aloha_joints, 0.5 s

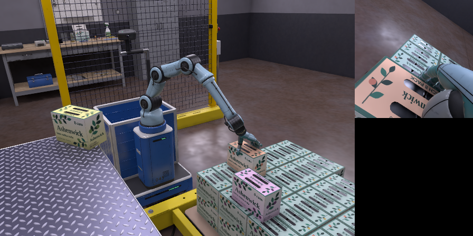R joints -23 28 33 78 52 43 -108, 824 364 598, -7 -5 -100, -3 100 -5, 112, tips 11 7 149, 27 138 140, 3 137 143, -18 136 138, -35 144 105. Camera 2004 -750 1485, -81 44 -38, 49 87 -4
[-0.394, 0.490, 0.584, 1.365, 0.914, 0.758, -1.881, 0.98, 0.011, 0.007, 0.149, 0.027, 0.138, 0.140, 0.003, 0.137, 0.143, -0.018, 0.136, 0.138, -0.035, 0.144, 0.105]

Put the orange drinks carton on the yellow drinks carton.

[-0.396, 0.485, 0.567, 1.364, 0.875, 0.773, -1.858, 0.85, 0.001, 0.049, 0.144, 0.026, 0.126, 0.145, 0.004, 0.123, 0.146, -0.016, 0.121, 0.142, -0.035, 0.145, 0.104]
